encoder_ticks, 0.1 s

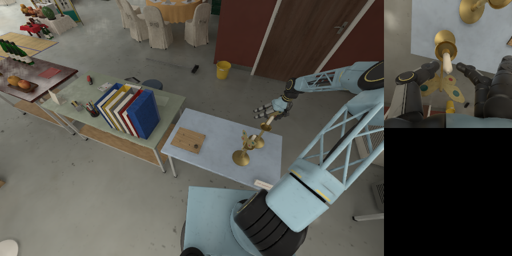R joints 47 54 33 90 -32 47 -89, 730 -306 332, 1 6 -100, 6 100 6, 38, tips 0 -32 176, 30 121 160, 0 30 178, -30 120 162. Torso joints 731. Base. Camera 13 208 1133, 59 4 -81, 7 -100 0
2585,2660,2419,3072,1684,2578,1032,38,0,-32,176,30,121,160,0,30,178,-30,120,162,731,0,0,2048

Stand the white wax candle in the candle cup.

2585,2660,2419,3072,1684,2578,1032,38,0,-31,176,30,125,157,0,29,178,-30,125,157,731,0,0,2048
